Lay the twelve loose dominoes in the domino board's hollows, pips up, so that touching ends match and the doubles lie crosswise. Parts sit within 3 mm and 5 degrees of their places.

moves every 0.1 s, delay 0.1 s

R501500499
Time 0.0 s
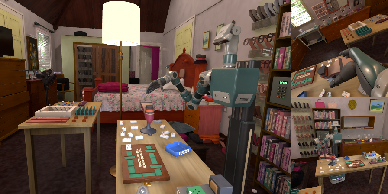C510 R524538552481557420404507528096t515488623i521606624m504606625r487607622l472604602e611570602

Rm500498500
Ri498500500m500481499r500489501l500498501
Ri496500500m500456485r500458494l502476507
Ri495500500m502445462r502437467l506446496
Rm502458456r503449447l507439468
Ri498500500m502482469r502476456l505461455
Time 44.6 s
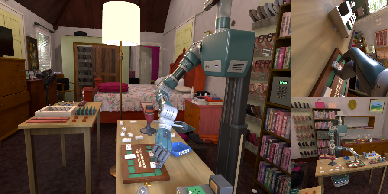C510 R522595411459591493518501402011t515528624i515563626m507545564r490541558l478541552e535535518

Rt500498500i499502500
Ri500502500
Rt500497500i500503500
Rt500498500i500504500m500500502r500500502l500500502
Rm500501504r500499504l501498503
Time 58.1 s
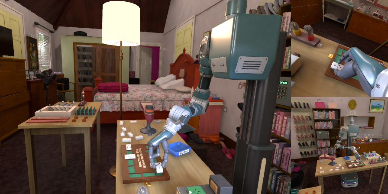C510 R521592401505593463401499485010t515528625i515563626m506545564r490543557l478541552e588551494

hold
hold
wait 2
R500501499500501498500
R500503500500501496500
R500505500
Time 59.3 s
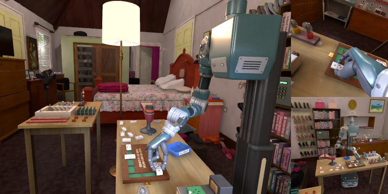C510 R521594401508593463401503485010t515528625i515563626m506545564r490543557l478541552e587551494

hold
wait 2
R501500499500501500500t500504499i500496499
Rt500499500i500499500
Ri500501500
Rt500499500i500502500
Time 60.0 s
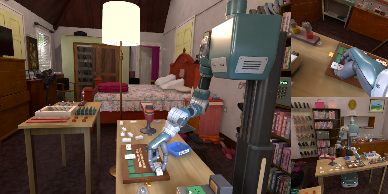C510 R521595401508593463401503486012t515527625i515564626m506545564r490543557l478541552e587551493

Rt500498500i500503500
Rt500497500i500503500
Rt500497500i500504500m500500502r500500502l500500502
Rm500498504r500500503
Rm500499507r500498506l500498505
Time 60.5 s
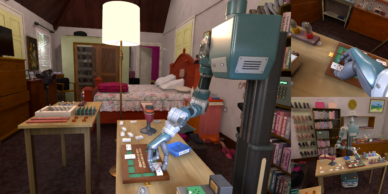C510 R521595401508593463401503486017t514524625i515568626m506544565r490542559l478541553e587551493

R500498500m500499507
R500495500t501500500m500500503r500500502l500500503e495498504
R500490500m500500502r500500502l501500502e495498504
R500485501m500500502r500500502l501500502
R498483506501502502500t500496500i500504500r500499503
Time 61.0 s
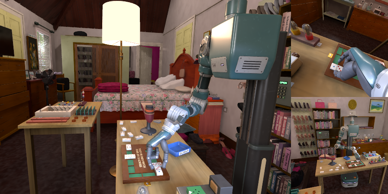C510 R520591402508593463401503486017t515524625i515570626m506543572r490541564l478539558e586551494

R495484517503506504500t500490500i500509500m500501502
R491485527506510506500t500486500i500514500
R488485534508512507500
R486487538509514508500
R485490539509515507500e508497508
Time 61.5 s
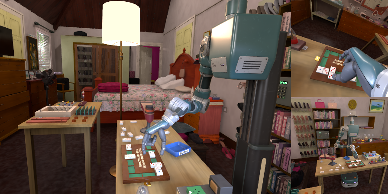C510 R515583415494596471400494501038t515511625i515584626m506544574r490540566l479539559e589550497

R484492540509515506500e505498507
R483494540510515506500e503499504
R484495540511515505500e501500501
R484495540511516503500e498500499
R483496540510517501500e495501498
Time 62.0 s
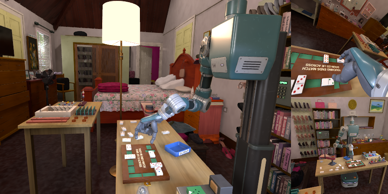C510 R506580438479597492406481527040t515510625i515584626m506544574r490540566l479539559e592549500

R482497540510517500500e491501497
R482499541510516499500
R481499541509516498500
R481500541508517496500
R481501541507517495500
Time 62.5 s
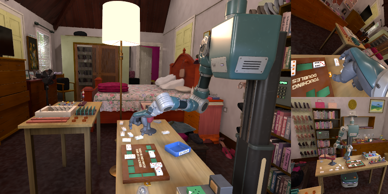C510 R495579462481597515417476551040t515510625i515584626m506544574r490540566l479539559e587550498

R481503541506517494500e477499497
R481504542505517492500e474498498
R481504543505516491500e472497497
R481505542504516491500e471496497
R480506542502516491500e469494497
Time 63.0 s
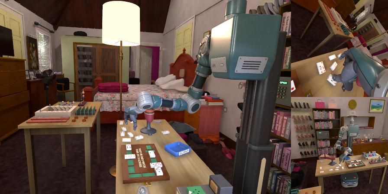C510 R485581485502596527433481572040t515510625i515584626m506544574r490540566l479539559e575549496

R480507542501516490500e468492497
R481508542500515490500e466489498
R482510540499514491500
R485511536498513492500
R487511530498511492500
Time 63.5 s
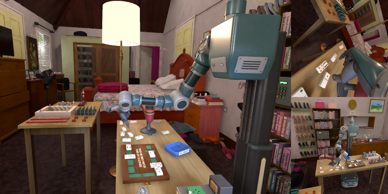C510 R475586508527594523454492588040t515510625i515584626m506544574r490540566l479539559e558544494

R489510525499509494500
R492509520499507495500
R495507515499505497500
R497504510499503498500
R498501505
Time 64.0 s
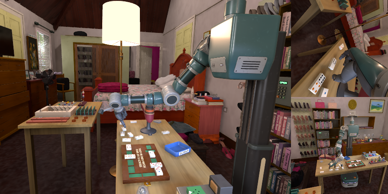C510 R470591519539591515466499594040t515510625i515584626m506544574r490540566l479539559e544538493

R500500501
hold
hold
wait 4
R501498500
hold
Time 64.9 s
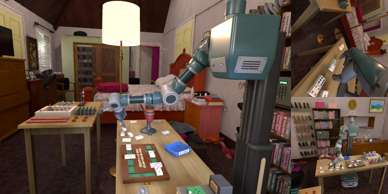C510 R469592520540591515467499594040t515510625i515584626m506544574r490540566l479539559e543537493

hold
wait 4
R502505502
R502512505501501501500
R502515505
R501514502t500501500i500498500
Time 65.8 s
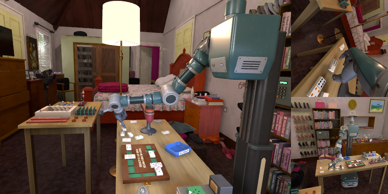C510 R470594522539591515467498594040t515510625i515584626m506544574r490540566l479539559e543537493

R501509500500500500500t500505500i500497500m500500499r500500499
R501505499t500503500i500499500m499500500r500500499
Rt500504500i500496500r499500500
Rt500503500i500496500r500500501
Rt500503500
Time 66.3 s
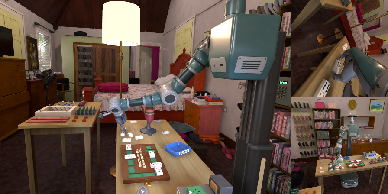C510 R469599523539591515468498595035t515513625i515582626m506544574r490540566l479539559e541536491

Rt500503500i500495500m501500500
Rt500504500i500495500
Rt500504500i500494500
Rt500502499i500497499r500500499
Rt500505499i500495499m500500497r500500497l500500498
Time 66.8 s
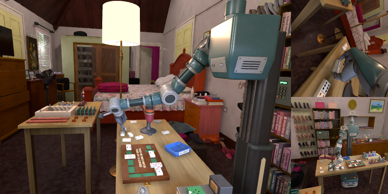C510 R470599523539591515468498595029t515516625i515576626m507544574r490540567l479539559e541536491

hold
R501495499t500507499i500494499m500500497r500500497l501500497
R501490499m500500497r500500497
R501485497m500500497l500501498
R502482494500498499500
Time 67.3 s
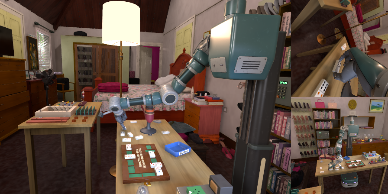C510 R470597522539591515468498595028t515517624i515576625m507544570r490540562l479539556e542536492

R503480483500494500500t500505500m500500498r500501498l500501498
R505480471500490500500
R508482460500486500500
R509484452500483500500e518511499
R509489448500481500500
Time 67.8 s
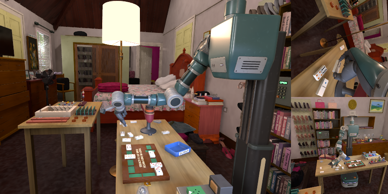C510 R472587509536591522452498588029t515516624i515576625m507544567r490541560l479540554e549541492

R509493447500481500500
R510496446500481500500
R510496446500482500500
R511497446500482500500
R512497446500482500500e507505490
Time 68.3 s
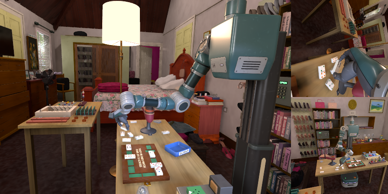C510 R477583481526591533425497566028t515516625i515576625m507544567r490541560l479540554e557546488

R513498447500483500500e505504489
R512498447500484500500e503504486
R513498446499484500500e503505484
R514498446500485499500e502504483
R515499447500485499500
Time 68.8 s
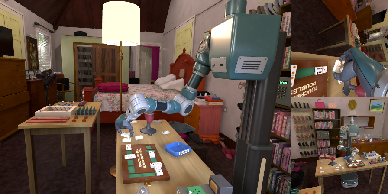C510 R483582453514591540408497539028t515516625i515576625m507544567r490541560l479540554e560549481

R514499447500485500500
R515500447500486500500
R516502447500486500500
R515503447500486500500e499500479
R515504448499486499500
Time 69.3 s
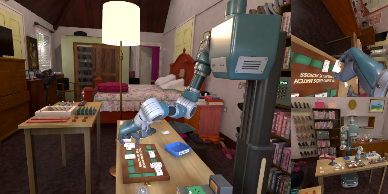C510 R491583424503590543401497513028t515516625i515576625m507544567r490541560l479540554e561550470

R514506451499487499500
R514510455500488500500e495497482
R512511461500490500500e486494490
R509512469500491500500e481492494
R507511476499493500500e483492495
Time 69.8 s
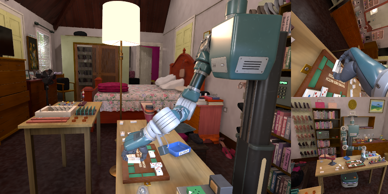C510 R497587401494590543400498491028t515516625i515576625m507544567r490541560l479540554e558549460

R506509481499495500500e486493495
R504506487500497500500e489494496
R503503493500498500500e492496498
R502501497e496498500
hold
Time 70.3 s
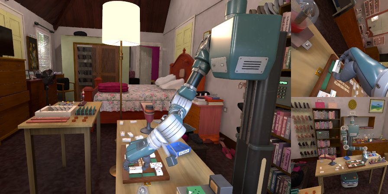C510 R499591393491590543401498484028t515516625i515576625m507544567r490541560l479540554e551546457

hold
hold
Rt499506499i501495500
R501500500
hold
hold
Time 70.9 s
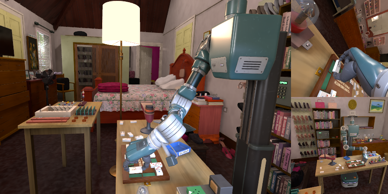C510 R499591393491590542401498484028t514517624i515576626m507544567r490541560l479540554e551545458

hold
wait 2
R501504499499501501500
R501508499499502502500e497498500
R501508499e493496500
R500505500e493496501
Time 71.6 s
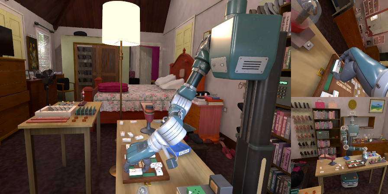C510 R499593393490590542401496485028t514517624i515576626m507544567r490541560l479540554e551545457

R501504500t502506499e494497501
R501503500e494497501
Re496498501
hold
hold
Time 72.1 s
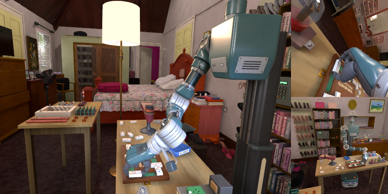C510 R499595393490590542401496485028t515517624i515576626m507544567r490541560l479540554e548544458

hold
hold
R501498499t500505500i501494499e496498500
R501497499e493496501
R501497500500499500500e492496503
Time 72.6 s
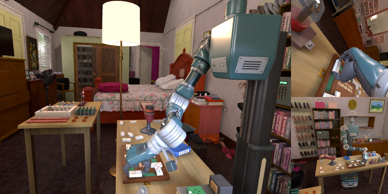C510 R499595393491590542401496485028t515517624i515576625m507544567r490541560l479540554e547543458

R502499500500498500500e493496504
R502501500e494496503
R501502500e494496501
Re496497501
hold
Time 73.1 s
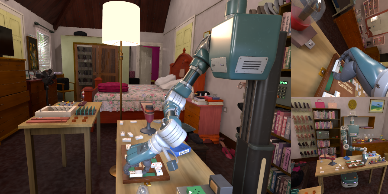C510 R499595393490590541401496484028t515516624i516576625m507544567r490541560l479540554e544541459

hold
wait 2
R501500499499500500500t500503500i500497500
Rt500499500i500499500
Ri500501500
Rt500498500i500502500
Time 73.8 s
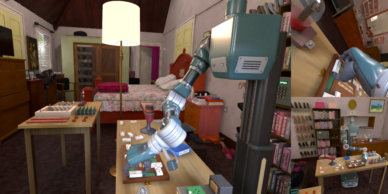C510 R499595393490591541401496484030t515516625i515576626m507544567r490541560l479540554e543541460

Rt500498500i500502500
Rt500497500i500503500
Ri500503500m500500502r500500502l500500502
R501499500m500500504r500499504
R501496500m500500505r500499505
R500491500m500500504r500499503l500500502
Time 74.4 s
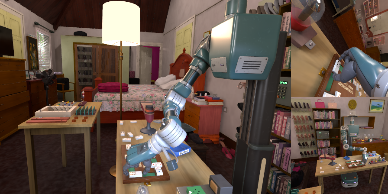C510 R499595393490591541401496484035t515512624i515580625m507544569r491541562l479540555e543541460

R500486502m500500503r500500502
R499483506500502500500t501498500i500503500l500500502
R495483517499505500500t501497500i500504500l500499502
R491484528498508500500
R488486540497510500500e496498532
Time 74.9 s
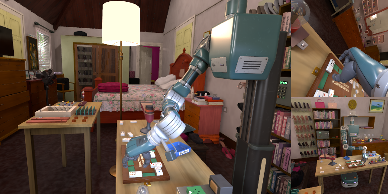C510 R498588396491591540401496487038t515511625i515583626m507544574r491540566l478540558e542541463

R486487548496512500500t500499500e497497538
R485490553496514500500e501497539
R486493554496515500500e505497538
R487495554496515500500e507496537
R487496554497515500500e508495535
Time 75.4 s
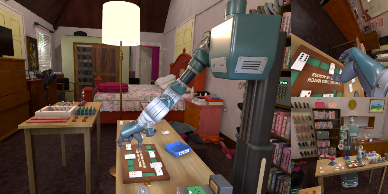C510 R491583422500594534401497510040t515509624i515584625m507544574r491540566l478539559e542539483

R488496553497516501500e509494533
R488496553497516501500e509494532
R489496554496516501500e510493531
R489496555496517502500e511492530
R489497555497517502500e511491527
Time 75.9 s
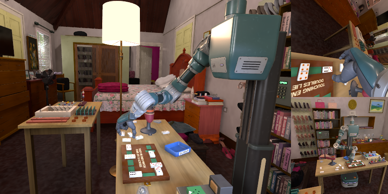C510 R484581451508596525408498539040t515509624i515584625m507544574r491540566l478539559e547536501

R490498554497517502500e510491525
R490499554497517503500
R490500554498517503500
R490500554498517503500
R490500554497517503500
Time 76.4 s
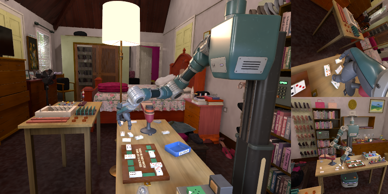C510 R478580480511598516425498566040t515509624i515584625m507544574r491540566l478539559e553532514

R491502555497517503500e506489516
R491503554498516503500e504489514
R490504554498516504500e502492510
R491505553498517504500e501494507
R492506553499517504500e498494505
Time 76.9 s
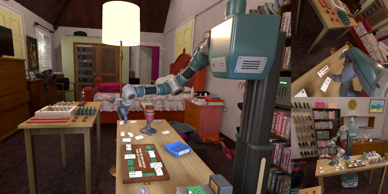C510 R471582510509599507448499586040t515509624i515584625m507544574r491540566l478539559e556527521

R492506553499517504500
R492508551499516504500
R492509547499515504500
R493510540500513504500
R495510533500511503500
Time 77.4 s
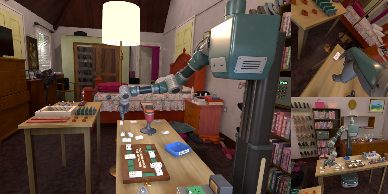C510 R466587538504600501477500597040t515509624i515584625m507544574r491540566l478539559e553525522

R497509525500508502500
R498507520501506502500
R499504513501504502500
R499502507500503501500
hold
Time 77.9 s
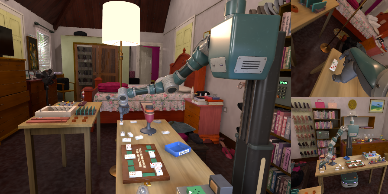C510 R463592552500600500491500600040t515509624i515584625m507544574r491540566l478539559e548524519

hold
R502499499501500500500
hold
hold
hold
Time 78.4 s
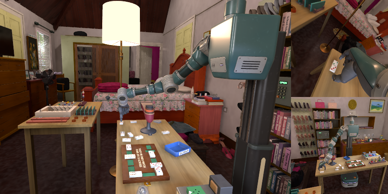C510 R463592553500600501493499600040t515509624i515584625m507544574r491540566l478539559e547523518

hold
hold
R501498498
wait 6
R501505502500500501500
R500511505
R500514505500499501500
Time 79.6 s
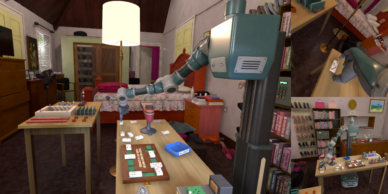C510 R463593553500600501493499600040t515509624i515584625m507544574r491540566l478539559e547524518

R500513502t500502500i500498500
R501509499t500504500i500496500m500500499
R501504499t500502500i500498500m500500501
R501501499t500504500i500495500
Rt500504500i500495500m500500501
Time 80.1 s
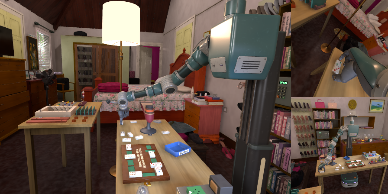C510 R462599554499600501492499600036t515512624i515582625m507544574r491540566l478539559e545524515

hold
Rt500504500i500495500
Rt500504500i500495500
Rt500499500i500499500
Rt500504499i500496499m500500498r499500499
Rt500505499m500500497r499500497l501500498
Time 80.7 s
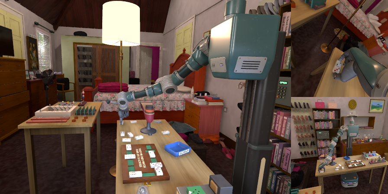C510 R462599554499600501492499600030t515515625i515576626m507544575r491540566l478539559e544524515

Rt500506499i500495499m500500497r500500497
R502495499m500500497r500500497l501500497
R502490499m500500497r500501498
R501484498500499500500t500505500m500500497r500501498l500501498
R502480496500498500500m500500497r500501498
